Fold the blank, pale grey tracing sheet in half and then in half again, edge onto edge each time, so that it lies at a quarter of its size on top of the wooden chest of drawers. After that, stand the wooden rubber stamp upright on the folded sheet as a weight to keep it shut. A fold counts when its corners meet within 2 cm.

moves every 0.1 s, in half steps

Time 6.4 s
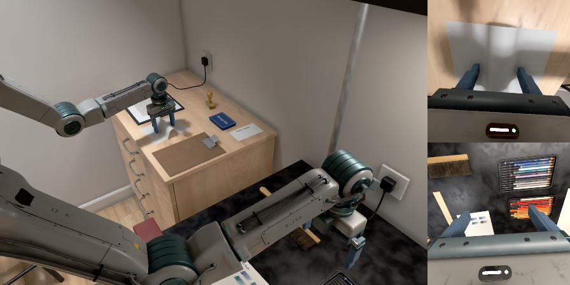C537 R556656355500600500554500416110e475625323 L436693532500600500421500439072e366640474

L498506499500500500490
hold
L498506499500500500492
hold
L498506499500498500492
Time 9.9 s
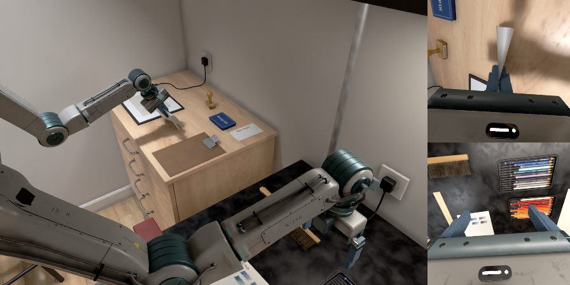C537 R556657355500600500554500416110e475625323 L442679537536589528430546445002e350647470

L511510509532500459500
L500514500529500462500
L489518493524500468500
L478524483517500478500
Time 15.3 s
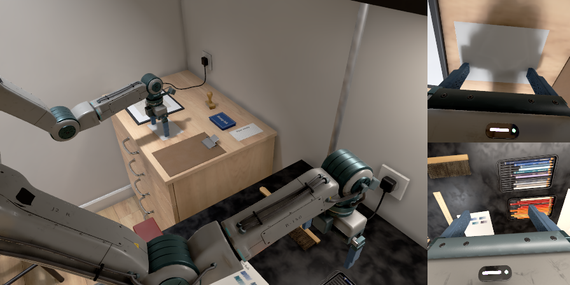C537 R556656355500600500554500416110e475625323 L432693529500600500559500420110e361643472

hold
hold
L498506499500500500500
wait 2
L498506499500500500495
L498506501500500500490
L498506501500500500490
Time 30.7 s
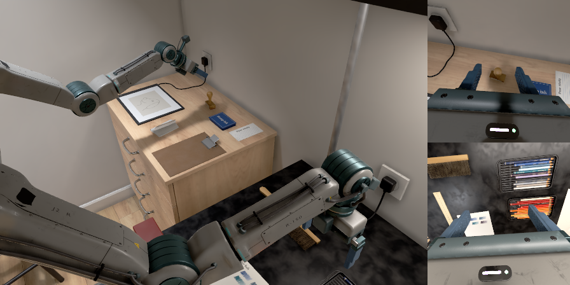C537 R556657355500600500554500416110e475625323 L479646571556564552566504425064e380625483

hold
L503494503
hold
hold
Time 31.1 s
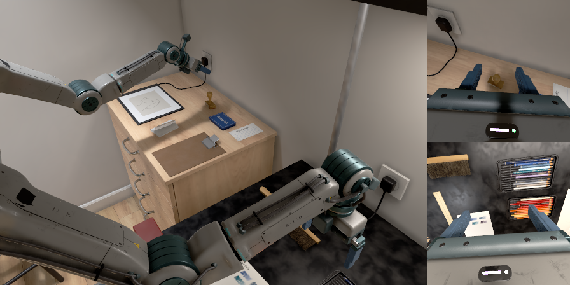C537 R556656355500600500554500416110e475625323 L481645572556561556571500429064e382624482

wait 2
R498506499e502506506 L498504499e504504501
R498518499e502518506 L498518499e504518501
R498538499e502536506 L498538499e504534501
R498554501e502548506 L498556499e504546501
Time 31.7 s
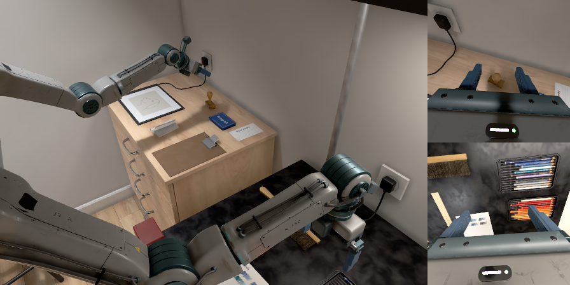C537 R556660355500600500554500416110e475628323 L481649572556561556571500429064e382626482

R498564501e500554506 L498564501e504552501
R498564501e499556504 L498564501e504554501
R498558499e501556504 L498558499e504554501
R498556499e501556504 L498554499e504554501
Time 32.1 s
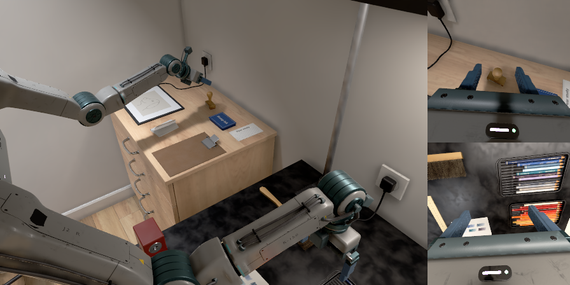C537 R556671355500600500554500416110e474637323 L481659572556561556571500429064e382635482

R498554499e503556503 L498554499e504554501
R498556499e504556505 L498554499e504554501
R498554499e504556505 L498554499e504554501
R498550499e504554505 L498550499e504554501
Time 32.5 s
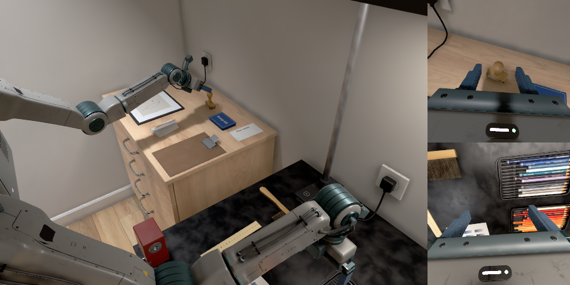C537 R556680355500600500554500416110e474646323 L481668572556561556571500429064e382644482

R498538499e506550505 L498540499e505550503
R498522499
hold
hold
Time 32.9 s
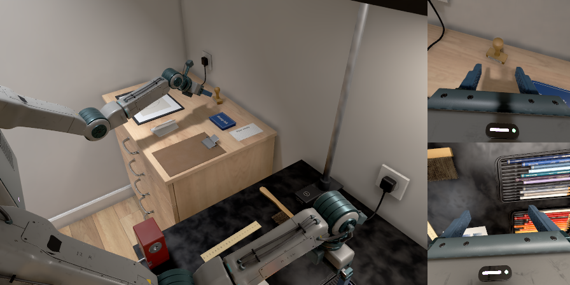C537 R556684355500600500554500416110e475652323 L481672572556561556571500429064e382651482

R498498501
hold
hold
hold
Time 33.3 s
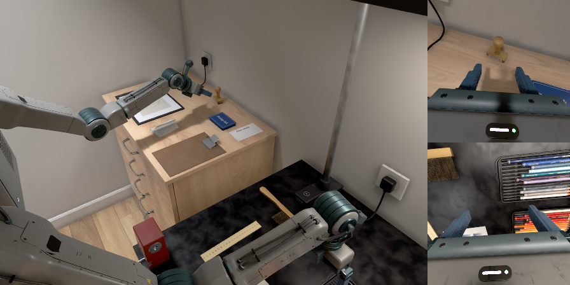C537 R556684355500600500554500416110e475652323 L481672572556561556571500429064e382651482

R500476500503500495500 L507498508503500497500
R500452500507500489500 L516498518505500494500
R502414501513500481500 L523500529508500491500
R503388503515500475500 L527500534510498491500
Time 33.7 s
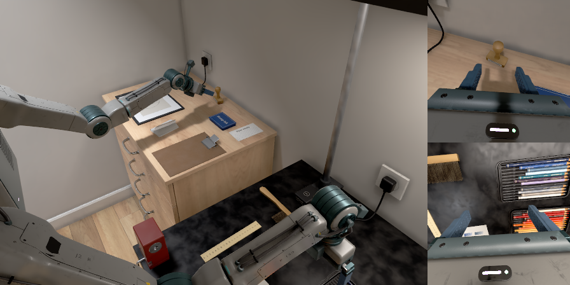C537 R557676356506600504554500416110e475652321 L484673575557558558571500429064e384649483

R505366503518500470500 L527502536509498489500
R505356503520500469500 L529498535509498489500
R506352505522500468500 L527500534510500491500
R506350505522500468500 L525498528508500491500
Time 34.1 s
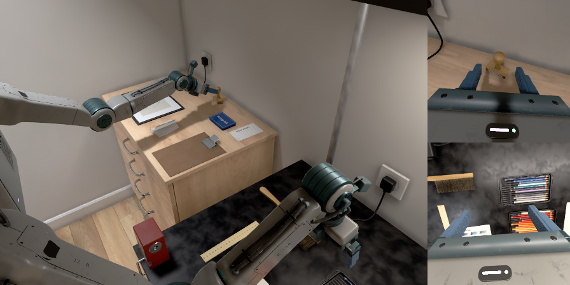C537 R558654356523596514554500416110e476650315 L489673581560552561571500430064e389643485

R506350505521500467500 L516498518
R506348505521500467500 L507498508503500497500
R506348505521500467500
R504350505519500467500
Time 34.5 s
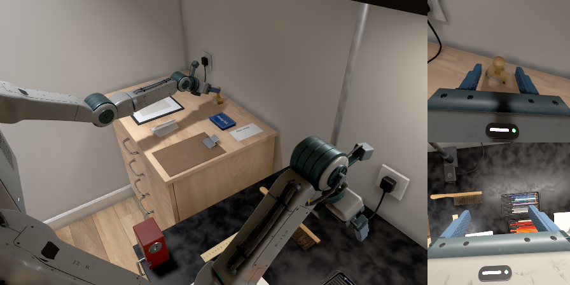C537 R559631357539588525553500416110e480645310 L490673583561550562571500430064e391639486

R505354503520500469500
R503368503519500472500
R502392501514500477500
R501420502511498482500
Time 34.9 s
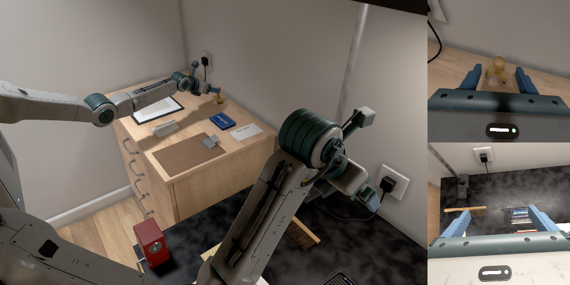C537 R560611358552579533553500415110e484638307 L490673583561550562571500430064e391639486

R501450502
hold
hold
hold
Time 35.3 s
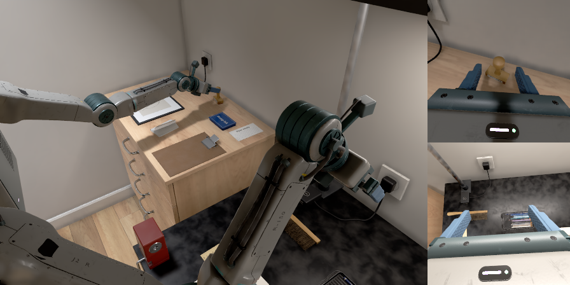C537 R560607358554577535554500416110e485636307 L490673583561550562571500430064e391639486

hold
hold
hold
R496496499
R494494500 L497496497
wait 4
R498498499 L496496499
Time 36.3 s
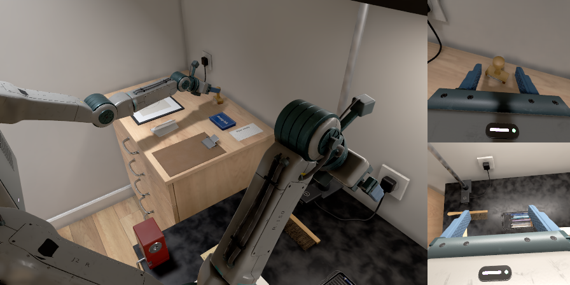C537 R560607358554577535554500416110e485636306 L490673583561550562571500430064e391639486

R498502499e500506506 Le503500503
R498510499e500514506 Le503506503
R498518499e500522506 L498496499e503516503
R498524499e500528506 Le503522503
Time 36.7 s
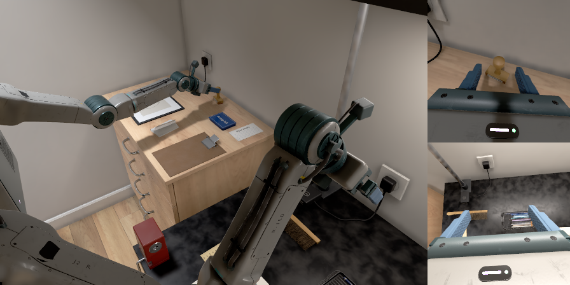C537 R560609358554577535554500416110e485637306 L490673583561550562571500430064e391641486

R498532499e502536506 Le503530503
R498538499e502542506 Le501534504
R498544499e500548506 Le501540504
R498548499e500552506 L496494499e502542506
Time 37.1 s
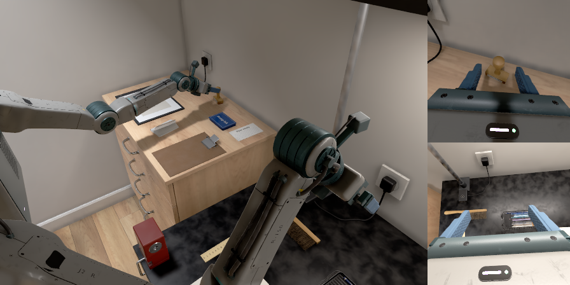C537 R560615358554577535554500416110e485643306 L490673583561550562571500430064e390647487

R498552501e500556506 Le504544505
R498554501e500558506 Le504542507
R498554501e500558506 Le506542507
R498554499e499558504 L498496501e506540507
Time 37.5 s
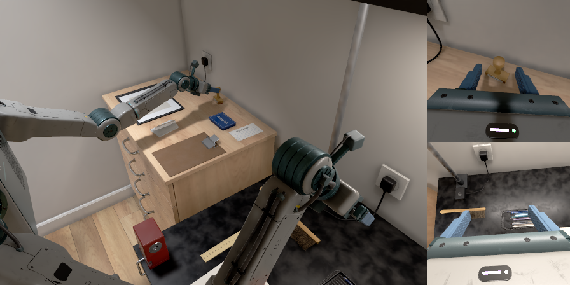C537 R560624358554577535554500416110e485652306 L490673583561550562571500430064e390655487

R498554499e500558506 Le508540506
R498552499e502558506 Le509540508
R498548499e502554508 Le508538506
R498544499e502550508 L498498499e508534506
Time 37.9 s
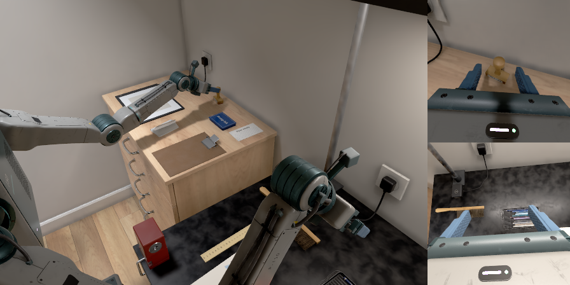C537 R560633358554577535554500416110e485661306 L490673583561550562571500430064e391662488

R498538501e500542506 Le507526504
R496532501e500536506 Le507520504
R496524499e500528506 L498498499
R498516499
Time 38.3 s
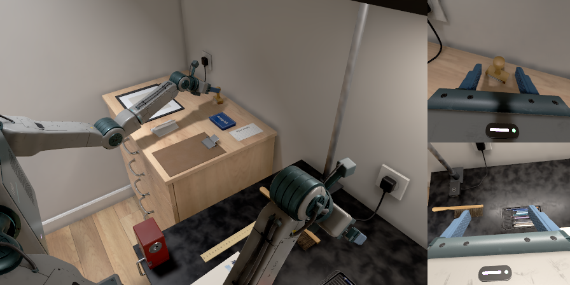C537 R560638358554577535554500416110e485667307 L490673583561550562571500430064e391666489

R498508499
hold
hold
hold
hold
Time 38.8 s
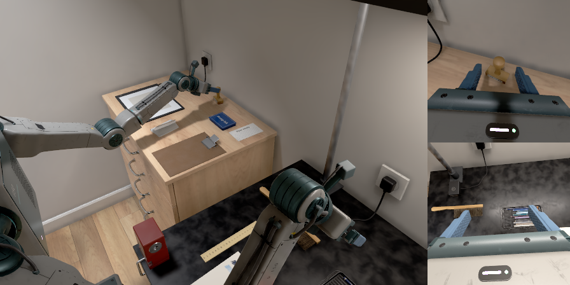C537 R560639358554577535554500416110e485668306 L490673583561550562571500430064e392667489

L507506508
L515512516
L524518526
L530522531
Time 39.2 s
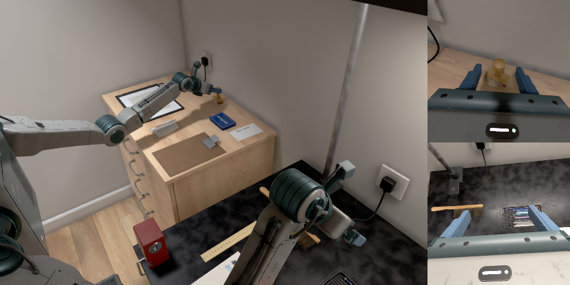C537 R560639358554577535554500416110e485668306 L493675586561550562571500430064e394664490

L528522531
L524518524500500500460
L513512515500500500460
L506506507500500500460
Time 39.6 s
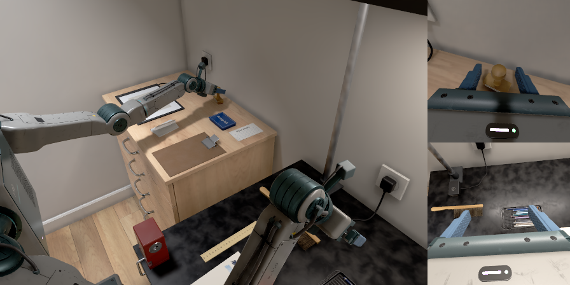C537 R560639358554577535554500416110e485668306 L497678590561550562571500430063e398653492

hold
L498498501500500500463
hold
hold
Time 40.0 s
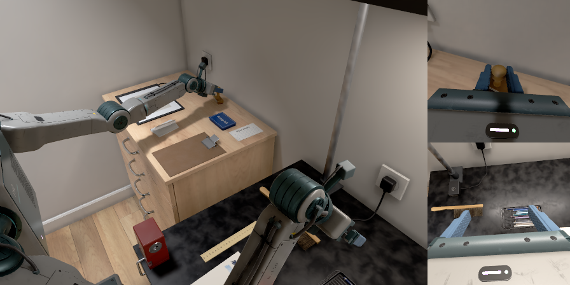C537 R560639358554577535554500416110e485668306 L497679590561550562571500430027e399650492

hold
L495494497
L494482495
L491468492
L485454486
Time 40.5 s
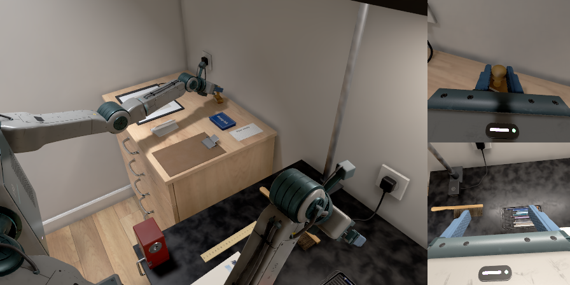C537 R560639358554577535554500416110e485668306 L497677590561550562571500430027e399651492

L480446481
L477450478
L477458480
L483474486
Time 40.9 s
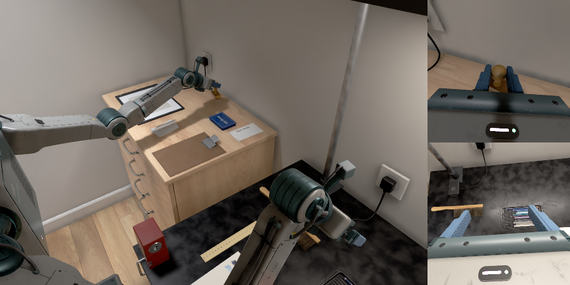C537 R560639358554577535554500416110e485668306 L494670587561550562571500430027e396658491

L489484493
hold
hold
hold
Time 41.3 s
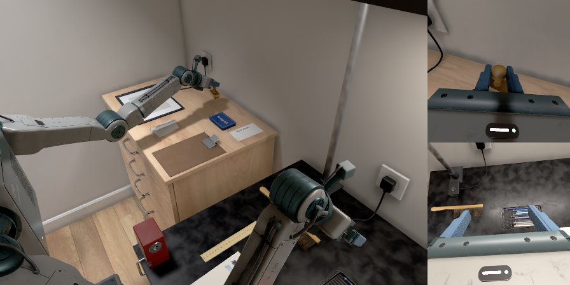C537 R560639358554577535554500416110e485668306 L493668586561550562571500430027e395659491

L484484488499510498500
L467470474499524498500
L443456454500542500500
L421446438500558500500
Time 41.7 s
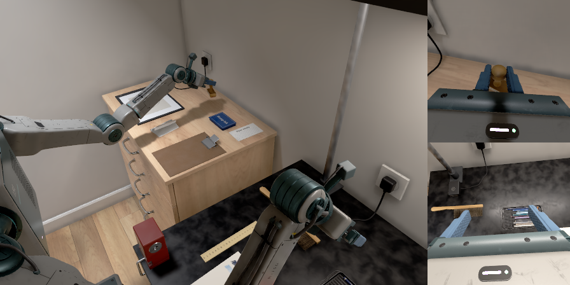C537 R560639358554577535554500416110e485668306 L488664582568550553562500421027e390664492

L404448422500570500500
L392456411500576500500
L384472405500578500500
L379484402501576498500
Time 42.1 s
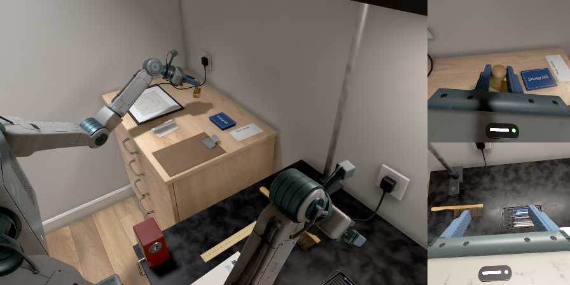C537 R560639358554577535554500416110e485668306 L472659569583550524528500404027e372672499

L377492401499574498500
L375496401499574498500
L373498402500574500500
L372498404500572500500
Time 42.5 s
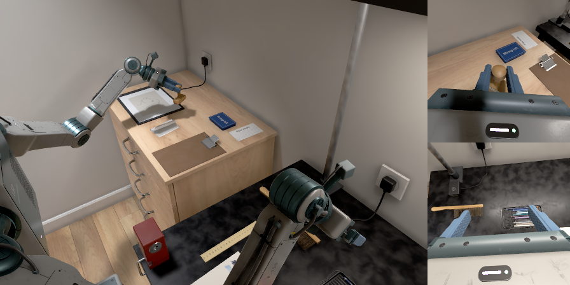C537 R560639358554577535554500416110e485668306 L453658554586550491490500401027e350675505

L375498408500568500500
L383498416500564500500
L405498432500552500500
L427498451498540501500
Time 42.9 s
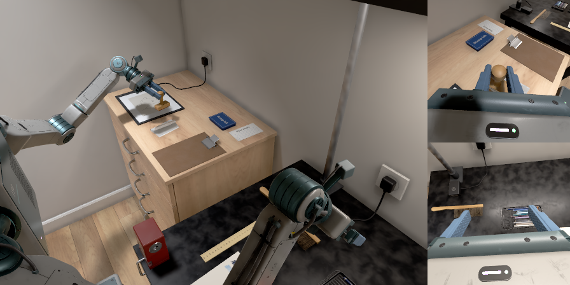C537 R560639358554577535554500416110e485668306 L436659542579550464459500409027e334673508

L455498469
hold
L489498493500506500500
hold
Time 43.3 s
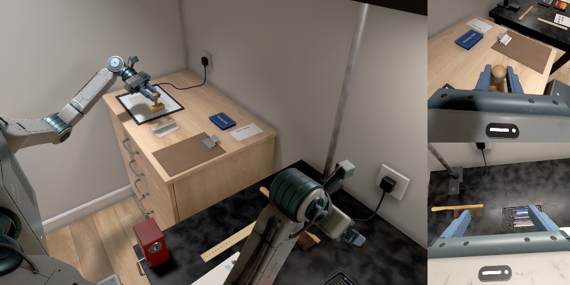C537 R560639358554577535554500416110e485668307 L432659539576550458452500412027e330672508

hold
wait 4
L501498498
hold
hold
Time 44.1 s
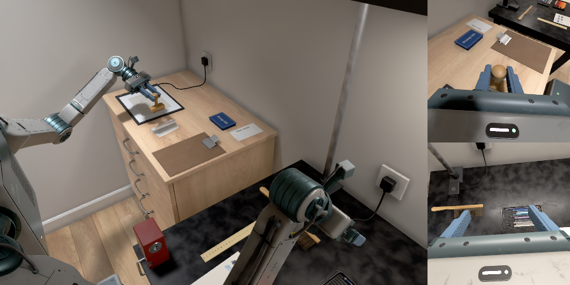C537 R560639358554577535554500416110e485668307 L432659539576550458451500413027e331673508

hold
hold
L507512488500496500500
L516528477500494500500
L525544465500494500500
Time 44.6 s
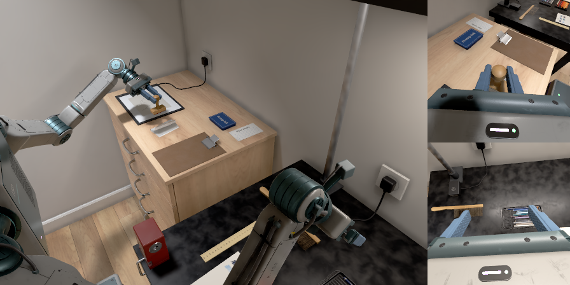C537 R560639358554577535554500416110e485668306 L434661537576550459453500412027e330674508

L530548460500494500500
L530550462
L527546465
L521544471
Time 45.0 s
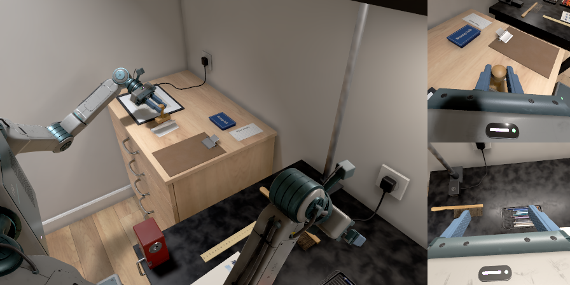C537 R560639358554577535554500416110e485668307 L439669532577550461455500411027e331680504

L516540477
L510538485
L507532489
L504530493
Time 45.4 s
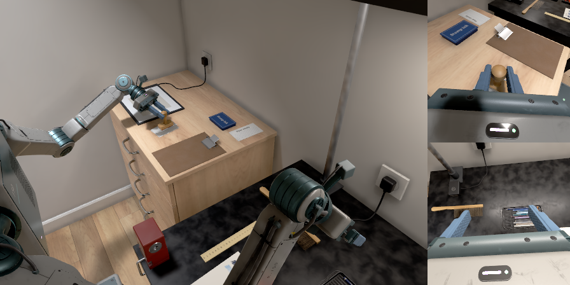C537 R560639358554577535554500416110e485668307 L441676529577550461455500411027e332684501

L501526496
L499518496
hold
L499502498
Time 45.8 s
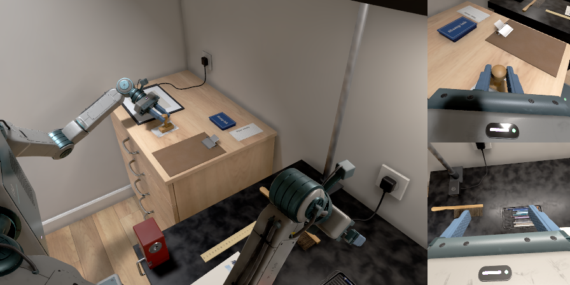C537 R560639358554577535554500416110e485668306 L441679529577550461455500411027e332685499

hold
hold
L500500500500500500535
hold
L498498501
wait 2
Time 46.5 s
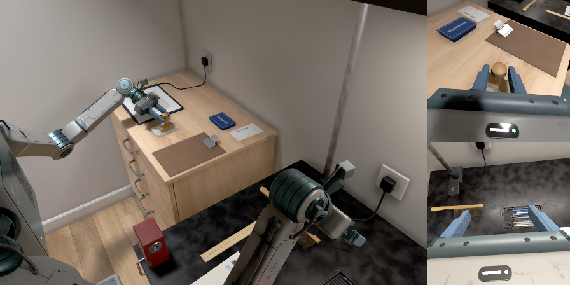C537 R560639358554577535554500416110e485668307 L441679529577550461455500411046e332685499

hold
hold
L499496498
L492492502
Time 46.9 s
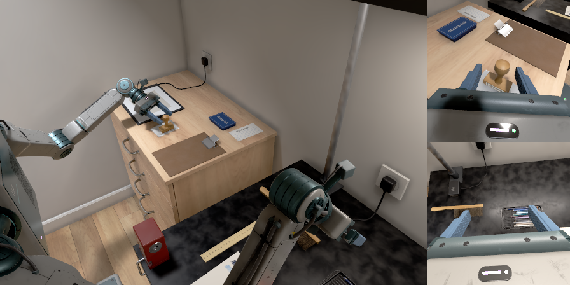C537 R560639358554577535554500416110e485668307 L441679529577550461455500411062e332685499

L481484508
L467470516
L454458522
L447444524
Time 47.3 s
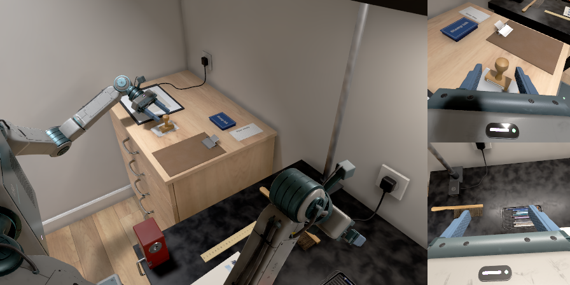C537 R560639358554577535554500416110e485668306 L437676531577550461455500411062e328682501

L447430524
L452420520
L460412518
L469418513
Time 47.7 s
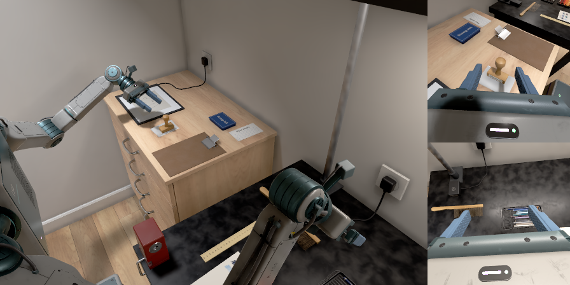C537 R560639358554577535554500416110e485668306 L430664535577550461455500411062e322675506

L476434509
L483454505
hold
hold
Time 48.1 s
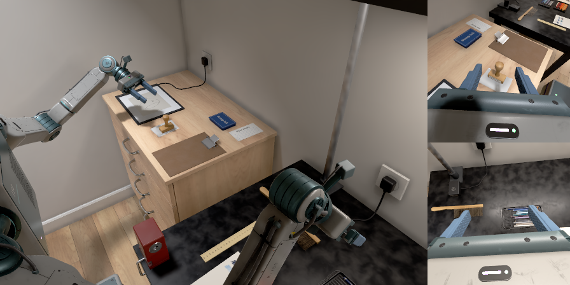C537 R560639358554577535554500416110e485668307 L427656536577550461455500411062e320670509

hold
L499496498
hold
hold
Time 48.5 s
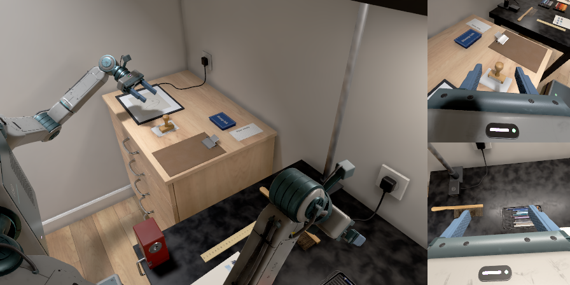C537 R560639358554577535554500416110e485668307 L426656536577550461455500411062e320670509

hold
hold
hold
hold
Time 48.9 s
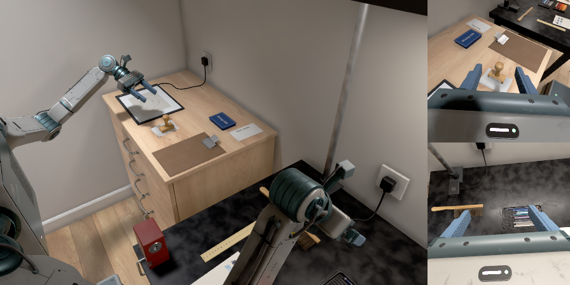C537 R560639358554577535554500416110e485668307 L426656536577550461455500411062e320670509

done
